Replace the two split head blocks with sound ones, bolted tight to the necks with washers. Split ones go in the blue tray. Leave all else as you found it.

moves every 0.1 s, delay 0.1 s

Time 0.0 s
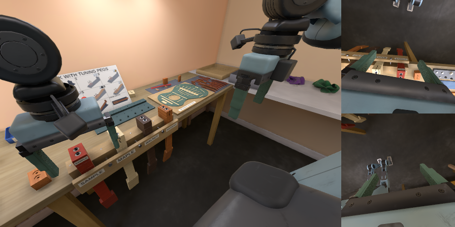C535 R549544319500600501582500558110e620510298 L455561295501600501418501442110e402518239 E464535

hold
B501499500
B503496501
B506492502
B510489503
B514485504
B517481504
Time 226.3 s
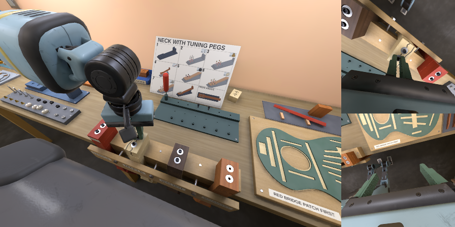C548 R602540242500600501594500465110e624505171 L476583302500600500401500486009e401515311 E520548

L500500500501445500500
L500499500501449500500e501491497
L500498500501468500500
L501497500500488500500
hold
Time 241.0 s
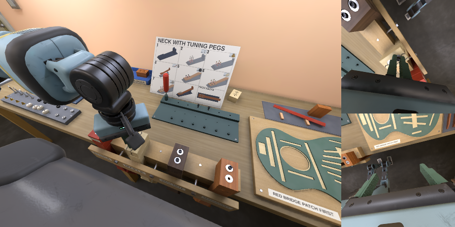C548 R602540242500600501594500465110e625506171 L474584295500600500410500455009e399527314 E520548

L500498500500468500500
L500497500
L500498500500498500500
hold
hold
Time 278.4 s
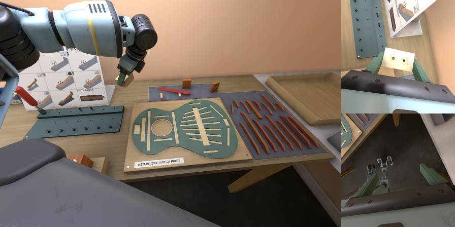C548 R602540242500600501594500465110e624505171 L453575366447584515527500596070e416520319 E520548

L532499454499501499500e513480496
L531500454499501499500e516485498
L531501454499502499500e515492500
L532500454499502498500e519494501
L531501454e523494501
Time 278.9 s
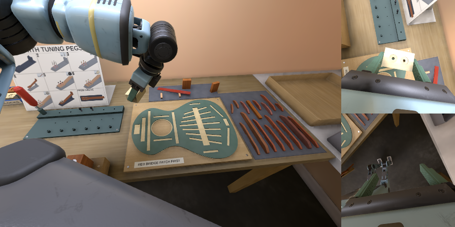C548 R602540242500600501594500465110e624505171 L470574341450585516530500595070e422512317 E520548

L532500454499501499500e529485497
L532500453499502499500e533480493
L532500454e534484493
L531500455499501499500e534491495
L529500459499502498500e532494495
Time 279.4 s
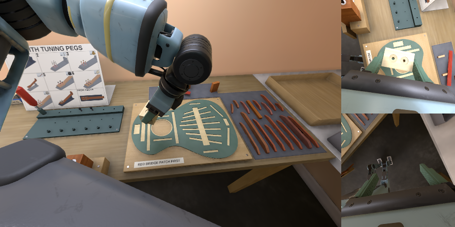C548 R602540242500600501594500465110e624505171 L486574316451586517532500595070e438504315 E520548

L522501469
L514501480
L506500490
L502501497
hold
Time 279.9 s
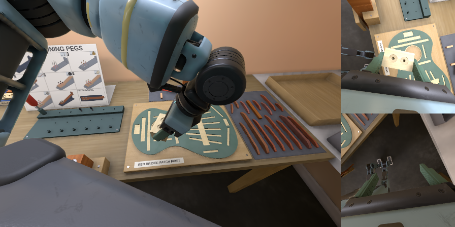C548 R602540242500600501594500465110e624506171 L495575304453587517534500594070e449503313 E520548

hold
hold
B499502502
B498507506
B497512511
B496516516
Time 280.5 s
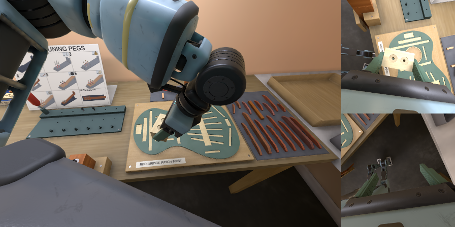C548 R602540242500600501594500465110e624506171 L495575304453587517534500594070e450503314 E520548

B494520520
B493524524
B492527527
B491530530
B490532533
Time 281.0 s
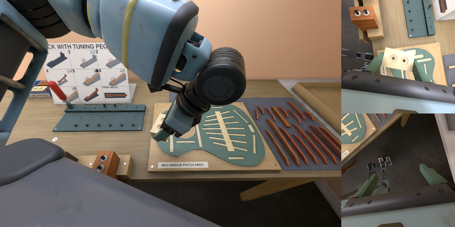C548 R602540242500600501594500465110e626506169 L495575304453587517534500594070e452503314 E520548

B489534535
B489536536
B488537537
B488537537
B488537537
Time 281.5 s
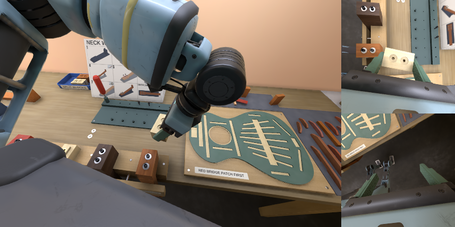C548 R602540242500600501594500465110e626506169 L495575304453587517534500594070e453503314 E520548

B489536536
B490535535
B491533532
B491530530
B491527527
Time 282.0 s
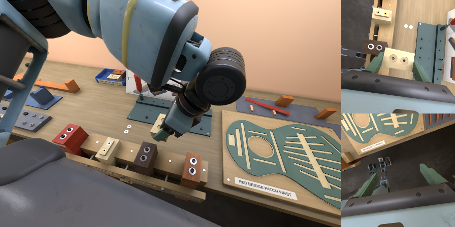C548 R602540242500600501594500465110e626505169 L495575304453587517534500594070e452503314 E520548

B493523524
B494519520
B496516516
B497511511
B498507506
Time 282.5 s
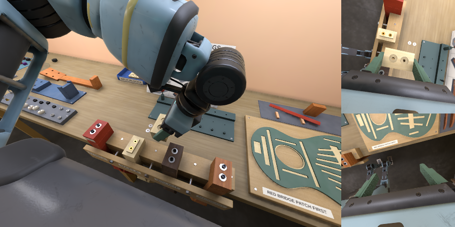C548 R602540242500600501594500465110e625506170 L495575304453587517534500594070e451503314 E520548

hold
hold
hold
hold
hold
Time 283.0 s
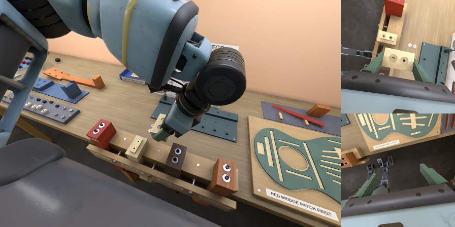C548 R602540242500600501594500465110e624506171 L495575304453587517534500594070e449503313 E520548

L493501494501500501500
L487503487501500503500
L479509480502500505500
L476516477502500506500
L483519484501501505500
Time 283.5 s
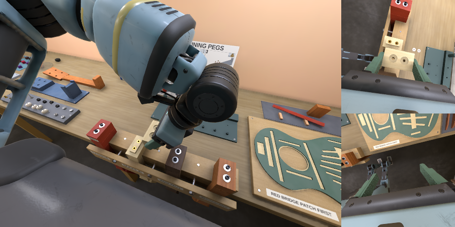C548 R602540242500600501594500465110e624506171 L488578298449584519534500594070e449503313 E520548

L493517493e507506502
L499510498e504503501
L500503500e501500500
hold
hold
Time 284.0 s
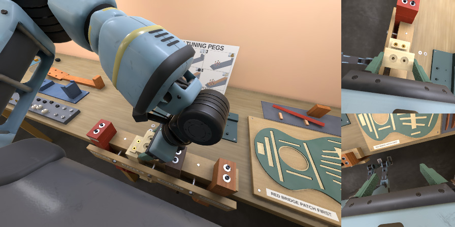C548 R602540242500600501594500465110e624506171 L485584295446582519535501594070e452505314 E520548

L495501502
L488502504
L480503507
L476504509500499501500
L478504508
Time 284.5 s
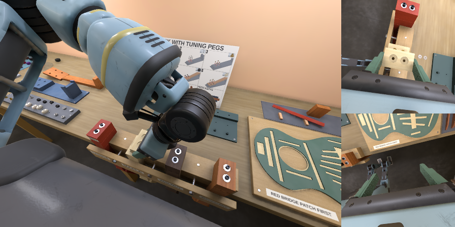C548 R602540242500600501594500465110e624506171 L478585297446582519535501594070e447505315 E520548

L485503505
L493503503
L498504501
L500505500
L500506500
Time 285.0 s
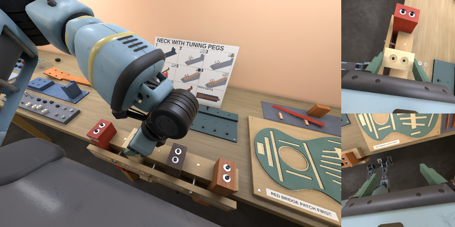C548 R602540242500600501594500465110e624506171 L473587299445582519534501594070e440507317 E520548

L500506500
L500505500
hold
hold
hold
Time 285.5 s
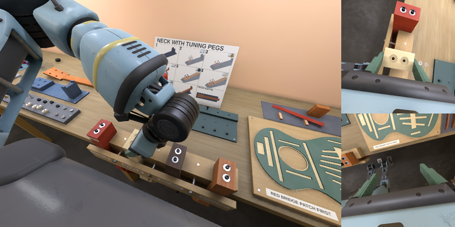C548 R602540242500600501594500465110e624506171 L473589299445581520534500594070e441508317 E520548

L499499500
L499495500e496494497
L499494500
hold
hold
L500501500
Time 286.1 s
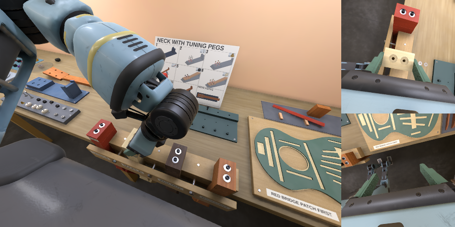C548 R602540242500600501594500465110e624506171 L473587299445582519534501594070e440506316 E520548

L500504500
L500505500
L500505500
L500505500
L500506500
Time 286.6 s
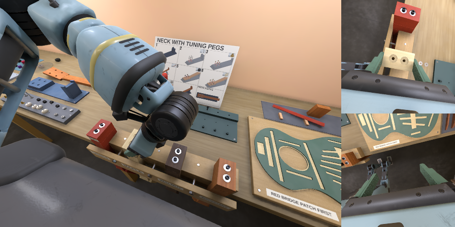C548 R602540242500600501594500465110e624506171 L473588299445581520534500594070e441507317 E520548

hold
hold
L500500500
L500496500
L500495500
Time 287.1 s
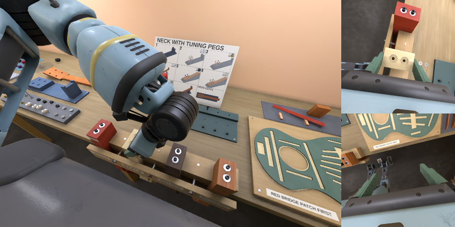C548 R602540242500600501594500465110e624506171 L473588299445581519534501594070e441507316 E520548

hold
hold
L500501500
L500504500
L500505500
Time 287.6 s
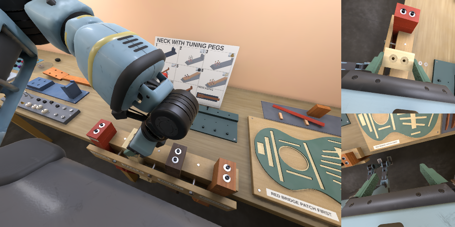C548 R602540242500600501594500465110e624506171 L473587299445582519534501594070e440506316 E520548

L500505500
L501505500
L500506500
hold
hold
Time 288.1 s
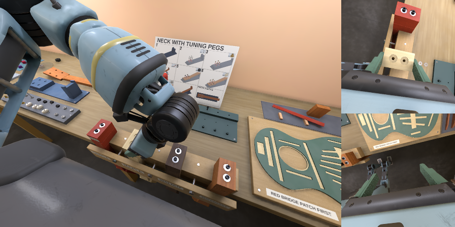C548 R602540242500600501594500465110e624506171 L473588299445581520534499594070e441507317 E520548

L500500500
L500495501
L500494501
L500497500
L500500500
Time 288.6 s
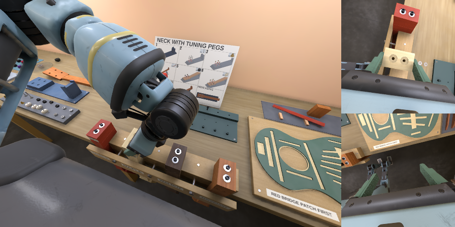C548 R602540242500600501594500465110e624506171 L473587299445582519534501594070e440507316 E520548

L500502500
L500504500
L500505500
L500505500
L500505500
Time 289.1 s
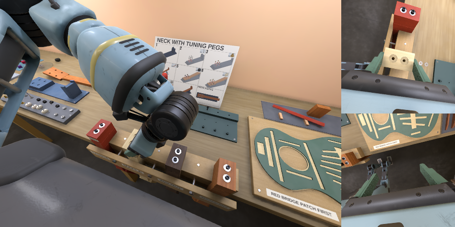C548 R602540242500600501594500465110e624506171 L473588299445581519534500594070e441507317 E520548

hold
hold
L500500500
L500495500
L499494500
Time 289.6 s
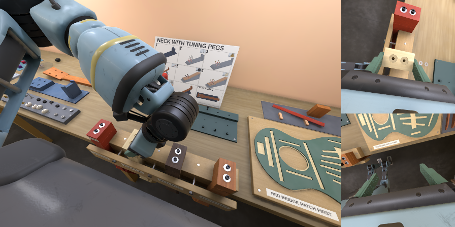C548 R602540242500600501594500465110e624506171 L473588299445581519534501594070e441508317 E520548

hold
hold
L500501500
L500503500
L500505500
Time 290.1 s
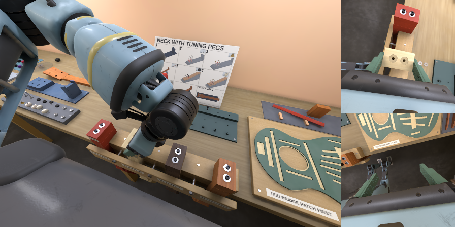C548 R602540242500600501594500465110e624506171 L473587299445582519534501594070e440507317 E520548

L500506500e503500500
L500505500
L500505500
hold
hold
L500500500
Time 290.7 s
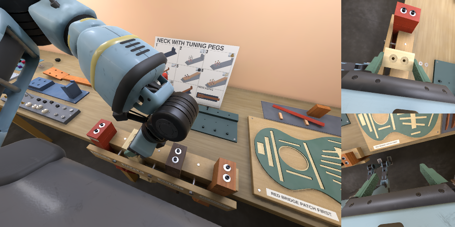C548 R602540242500600501594500465110e624506171 L473588299445581520534500594070e441507317 E520548

L500496500
L500494501
hold
L500500500
L500502500
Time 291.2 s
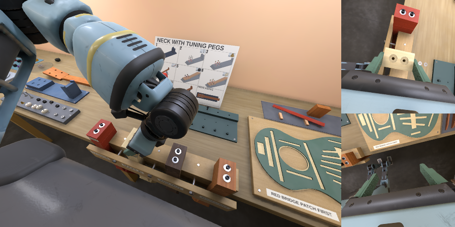C548 R602540242500600501594500465110e624506171 L473587299445582519534501594070e440506316 E520548

L500504500
L500505500
L500505500
L501505500
hold
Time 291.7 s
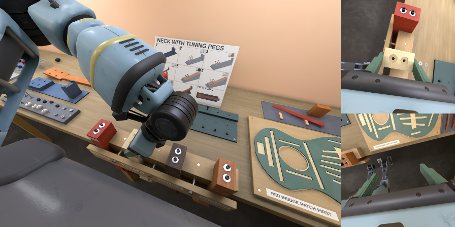C548 R602540242500600501594500465110e624506171 L473588299445581519534500594070e441507317 E520548

hold
L500500500
L500496500
L500494500
L501497499
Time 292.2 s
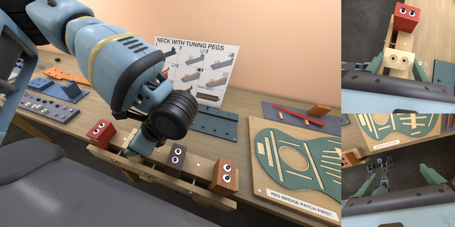C548 R602540242500600501594500465110e624506171 L473587299445582519534501594070e440507316 E520548

hold
L501502500
L500503500
L500505500
L500505500
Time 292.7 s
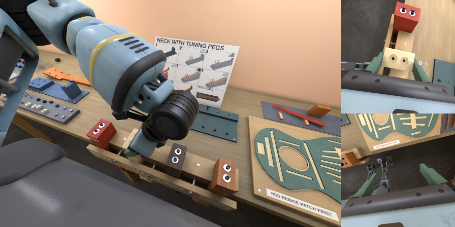C548 R602540242500600501594500465110e624506171 L473588299445582519534501594070e441507316 E520548

L500505500
hold
L500504500
hold
hold
L500499500
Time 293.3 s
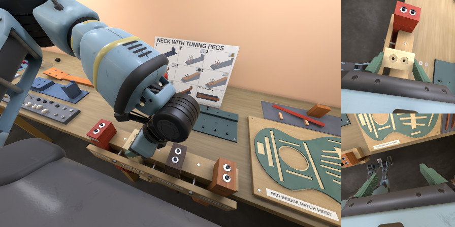C548 R602540242500600501594500465110e624506171 L473589299444581520534500594070e442508317 E520548

L500494500
L499493501
L499497501
hold
L500502501
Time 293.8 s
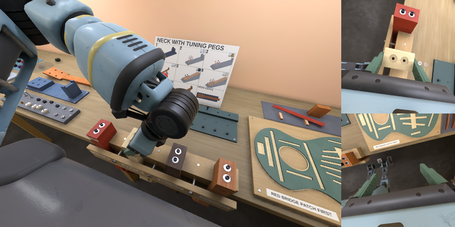C548 R602540242500600501594500465110e624506171 L473587299445582519534501594070e440507316 E520548

L500504500
L500505500
L500505500
L500505500
hold
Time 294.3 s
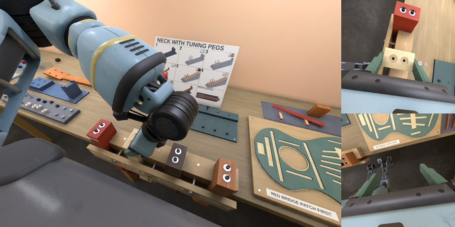C548 R602540242500600501594500465110e624506171 L473588300445581520534500594070e441508317 E520548

hold
L500500500e499497499
L500495500e496494498
L500494499e497495498
L500497497e500498499
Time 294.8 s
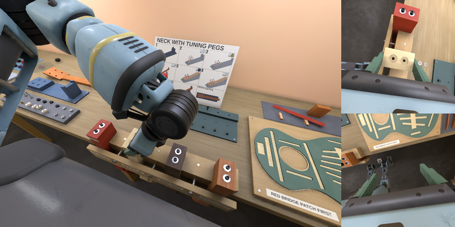C548 R602540242500600501594500465110e624506171 L473587299445582519534501594070e440507316 E520548

L500500498e501499500
L500502500
L500504500
L500504500
L500505500
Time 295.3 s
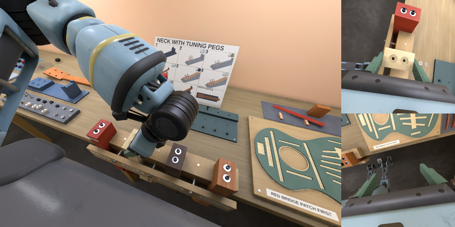C548 R602540242500600501594500465110e624506171 L473588299445581519534501594070e441507316 E520548

L500506500
hold
hold
hold
L500499500
L500495500
